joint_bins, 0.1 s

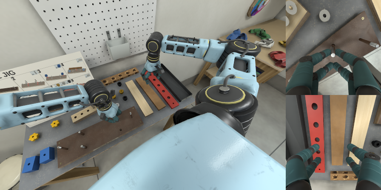R joints 63 82 -67 113 85 -88 -50, 412 -373 121, 0 0 -100, 16 99 0, 63, tips 19 -40 131, 19 40 131, -19 40 131, -19 -39 131. L joints 102 3 -113 100 -81 66 -47, 359 -60 82, 0 0 -100, -77 -64 0, 7, tips 19 11 131, 19 -12 130, -19 -6 130, -19 6 130. Torso joints 688. Base. Camera 108 -49 577, 43 -37 -82, -64 -76 0

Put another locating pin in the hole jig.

128 128 128 128 128 128 128 144 128 128 128 128 128 128 128 128 128 128 128 128 127 128 127 128 127 127 128 0 128 128 128 128 128 128 128 128 128 128 128 128 128 128 128 128
